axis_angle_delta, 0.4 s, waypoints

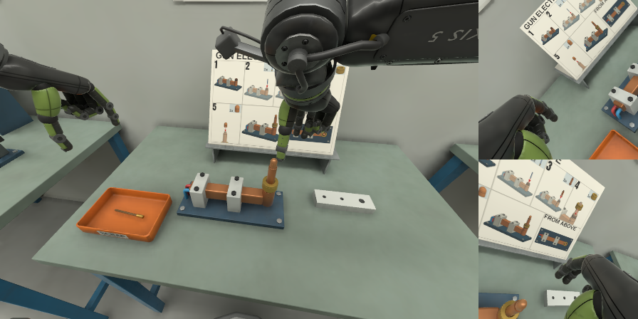R 405 -45 1101, 0 0 -100, 88 -47 0, 78, tips 15 1 124, 24 94 125, 6 94 125, -10 40 66, -21 39 60. L 354 341 1122, 0 0 -100, -95 30 0, 54, tips 15 1 124, 15 -94 126, 6 -43 74, -10 -41 66, -22 -39 59. Base. Head 9 41. Camera 104 15 1309, 74 11 -66, 15 -99 0

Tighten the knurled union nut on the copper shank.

right position: -2.8 -9.1 2.3; rotation: -0.01 0.03 1.00 9.5; gripper: 8.0; thumb: 0.0 -0.1 0.0; index: 0.0 0.1 0.0; middle: 0.0 0.1 0.0; ring: 0.0 0.0 0.0; little: 0.0 0.0 0.0
left position: 0.0 0.0 0.0; gripper: 5.4; thumb: 0.1 0.0 0.0; index: 0.0 0.0 0.0; middle: 0.0 0.0 0.0; ring: 0.0 0.0 0.0; little: 0.0 0.0 0.0
base: 0.0 0.0 0.0
head: -0.1 -0.1
